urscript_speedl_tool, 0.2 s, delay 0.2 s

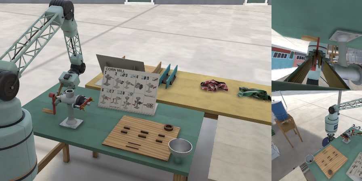R -489 897 1639, -30 41 -86, 95 3 -32, 8. Base. Camera 1010, 2 43 90, 100 -5 0

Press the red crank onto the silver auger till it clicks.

speedl(in_tool([0.000, 0.006, 0.002, 0.00, 0.00, 0.00]), a=5)
rq_move(254)
set_base([0.000, 0.000, 0.00])
